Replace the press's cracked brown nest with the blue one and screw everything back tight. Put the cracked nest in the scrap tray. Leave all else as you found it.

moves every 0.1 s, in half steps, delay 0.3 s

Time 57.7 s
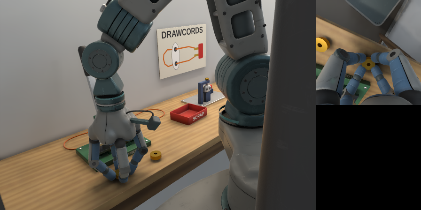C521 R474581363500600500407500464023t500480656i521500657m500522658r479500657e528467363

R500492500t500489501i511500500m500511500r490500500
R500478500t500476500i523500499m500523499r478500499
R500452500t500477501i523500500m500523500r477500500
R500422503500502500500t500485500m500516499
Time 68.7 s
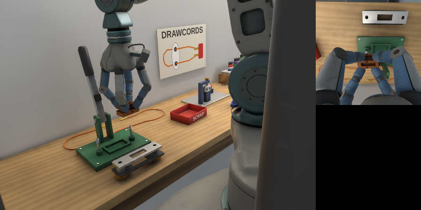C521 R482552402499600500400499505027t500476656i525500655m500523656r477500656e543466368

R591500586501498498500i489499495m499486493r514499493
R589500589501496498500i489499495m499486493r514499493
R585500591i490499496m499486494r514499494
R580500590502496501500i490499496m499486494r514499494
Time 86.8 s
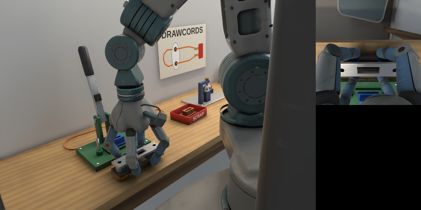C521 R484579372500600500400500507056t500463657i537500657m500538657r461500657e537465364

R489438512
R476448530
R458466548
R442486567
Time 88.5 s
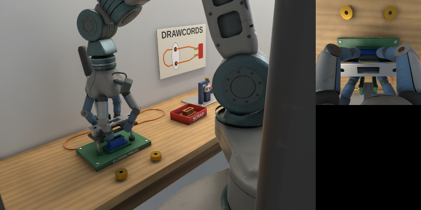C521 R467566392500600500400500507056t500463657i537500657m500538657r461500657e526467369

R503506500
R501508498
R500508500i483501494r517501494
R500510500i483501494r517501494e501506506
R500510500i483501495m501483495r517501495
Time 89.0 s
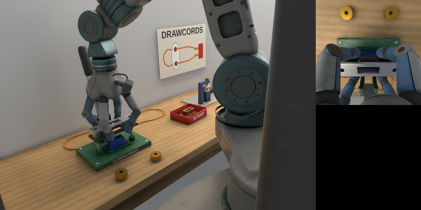C521 R467568392500600500400500507056t500463657i537500657m500538657r461500657e526467369

R501510498i483501495m501483495r517501495
R500510500i484501494r517501494
R500510500i484501494m501483494r518501494
R502508501i484502494m501483494r518502494
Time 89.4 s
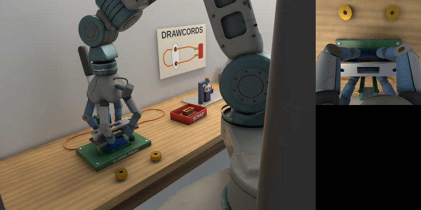C521 R467570392500600500400500507056t500463657i537500657m500538657r461500657e526468370

R500510500i484502494m501483494r518502494
R500510500i484502494m501483494r518502494
R500510500i484502494m501483494r518502494
R500508500i484502494m501483494r518502494
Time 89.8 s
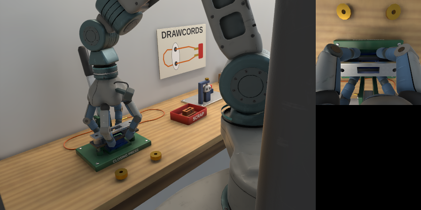C521 R467572392500600500400500507056t500463657i537500657m500538657r461500657e524469371

R500508500i484502494m501483494r518502494
R500510500i484502494m501483494r518502494
R500510500i484502495r518502494
R501510498i484502495r518502494
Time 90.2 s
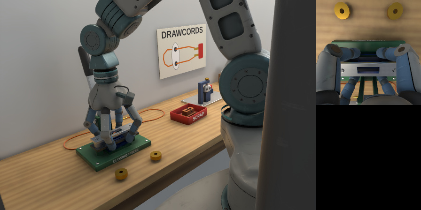C521 R467575392500600500400500507056t500463657i537500657m500538657r461500657e523469371

R501508498i484502495r518502494
R500498500i484502495m501483495r518502494
Ri484502495m501484495r518502494
Ri484502495m501483495r518502494
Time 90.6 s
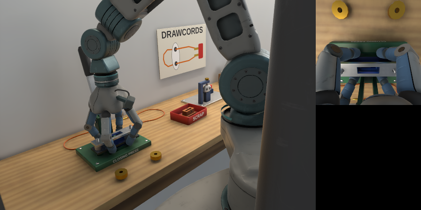C521 R467577392500600500400500507056t500463657i537500657m500538657r461500657e522469372

Ri484502495m501483495r518502494
Ri484502495r518502494
Ri484502495m501483494r518502494
R500500500t500510497i485502495m501485495r516502495
Rt500504499i493501498m500493498r507501498
R500502500t500499500i501500500m500501500r499500500
Rt500497500i503500500m500503500r497500500
R500500500t500496500i504500500m500504500r496500500
R501488498t500493500i506500500m500506500r494500500
R501470498t500493500i507500500m500506500r494500500
R503450500500498500500t500496500i504500500m500503500r497500500
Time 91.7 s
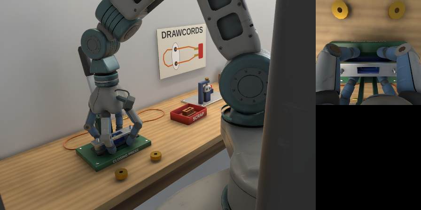C521 R467577392500600500400500507061t500460657i540500657m500541657r459500657e522469372

R502436501
R520448492500486500500
R550474479500468500500
R582494466498448499500
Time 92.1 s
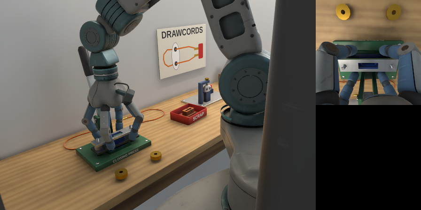C521 R467569392500600500400500506074t500454657i546500657m500546657r453500657e527468370

R606500456498432499500
R602514458500434500500
R581530467500448500500
R547542480500468497500
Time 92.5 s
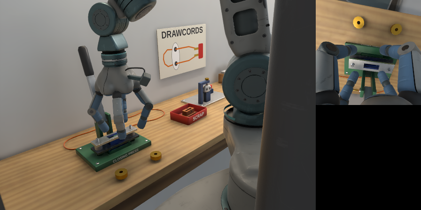C521 R479564386500600500402500479074t500454657i546500657m500546657r453500657e543465365

R519542491
R504530498
R500516500
hold
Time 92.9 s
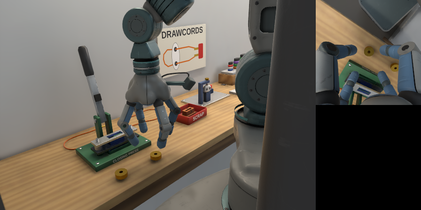C521 R494570380500600500414500448074t500454657i546500657m500546657r453500657e551465363

hold
R500514500t500501500i499500500m500498500r502500500
R501528498t500511500i489500500m500489500r511500500
R501536498r511500500
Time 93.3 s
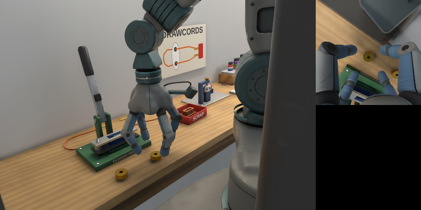C521 R494573380500600500414500449074t500454657i546500657m500546657r453500657e549465363

R501532498t500511500i489500500m500489500r511500500e483510507
R500520500t500501500i499500500m500499500r501500500
Rt500503499i495500498m500494498r506500498
Rt500504500i496500500m500496500r504500500
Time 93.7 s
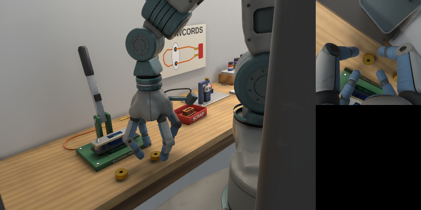C521 R494579380500600500414500449055t500463657i537500657m500537657r463500657e545466365

Rt500504501i497500501m500497501
Rt500503501i498500501m500498501r502500501
Rt500501500m500499500
Rt500506498i491500497m500491497r509500497
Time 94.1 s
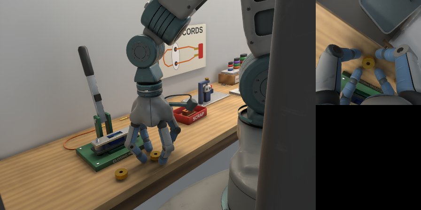C521 R494581380500600500414500449045t500468657i532500656m500532656r468500657e544466365

Rt500505500i496500500m500495500r504500500
Ri497500501r503500501
Rt500503501i499500502m500499502r501500502
Rt500504500i497500501m500497501r503500501
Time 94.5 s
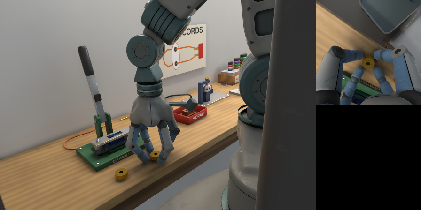C521 R494581380500600500414500449034t500473657i527500656m500526656r474500656e544466365

Rt500505500i495500500m500496500r505500500
Rt500505500i494500500m500495500r506500500
Rt500505500i495500500m500495500r505500500
Rt500499500i499500500m500499500r503500500
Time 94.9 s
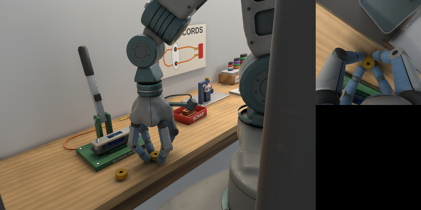C521 R494581380500600500414500449028t500477657i525500658m500524658r476500658e544466365

Rt500505497i493500496m500492496r507500496
Rt500510495i486500493m500485493r514500493
Rt500513494i481500490m500481490r518500490
hold
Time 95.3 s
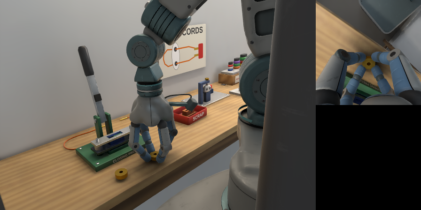C521 R494581380500600500414500449025t500479658i523500658m500523658r479500658e544466365

hold
hold
R500486500
R500466500
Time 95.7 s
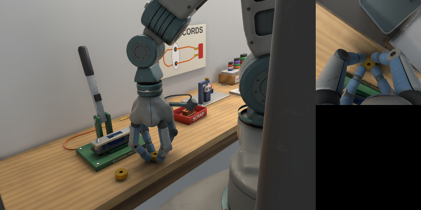C521 R494581380500600500414500449022t500480657i521500657m500522657r480500657e544466365

R499434502
R494412508
R472424532
R451452558
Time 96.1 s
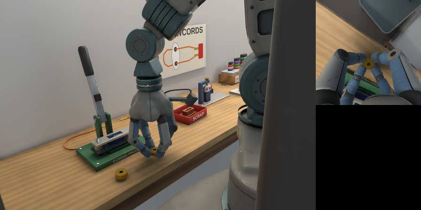C521 R494574380500600500414500449022t500480657i521500657m500522657r480500657e550466363

R431480578
R429494584
R445504566
R466508540
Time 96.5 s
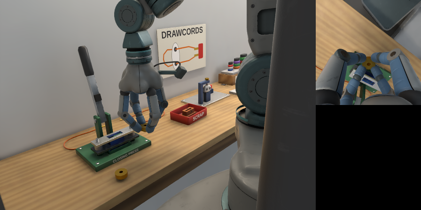C521 R485562391500600500414500449022t500480657i521500657m500522657r480500657e545466365

R485506517
hold
R499502502
hold
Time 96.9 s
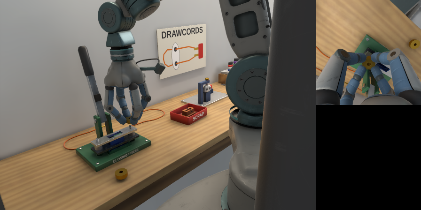C521 R477563400501600500414500449022t500480657i521500657m500522657r480500657e535468370

hold
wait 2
R501500498
R501502498
R501506498
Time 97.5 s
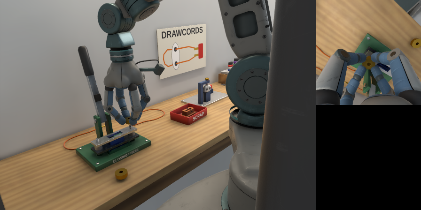C521 R477564401500600500414500449022t500480657i521500657m500522657r480500657e535468370

R500508500
R500510500
R500510500
R500510500
R500510500
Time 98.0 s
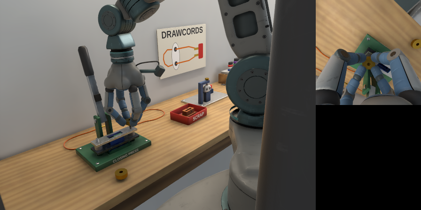C521 R477565400500600500414500449022t500480657i521500657m500522657r480500657e534468371

hold
R500500500
hold
hold
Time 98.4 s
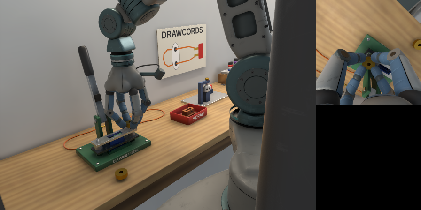C521 R477566400500600500414500449022t500480657i521500657m500521657r480500657e534468371

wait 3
R500500503t500511495i484499492r516499492
R505500521t500505498i492500497m500492497r508500497
R503500537t500499500i501500500m500501500r499500500
R481500523t500497500i501500500m500502500r497500500
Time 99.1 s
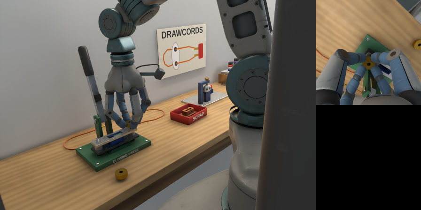C521 R477566400500600500414500449022t500480657i521500657m500522657r480500657e534468371

R459502495t500494501i499500498m500502499r492500501
R472502460t500492501i496500497m500503499r492500501
R508500444t500494500i494500496m500503500
R546502464r496500500
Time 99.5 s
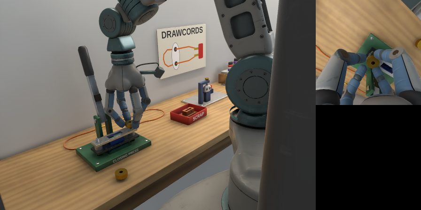C521 R475566403501600499414500449027t500479657i534500660m500525658r479500657e530469373

R554500504i499500500m500501500r498500500
R533502543t500503499
R498502558t500501500i501500501r508500498
R455500534
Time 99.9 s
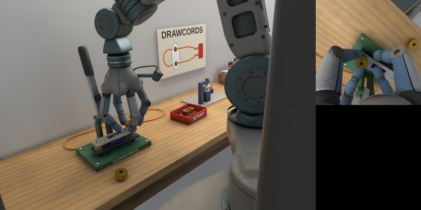C521 R478566396499600501414500448038t500470658i528500657m500528658r466500659e537467369

R442502498m500493498r501500500
R463498459i497500499
R500500443i492500498
R543500462
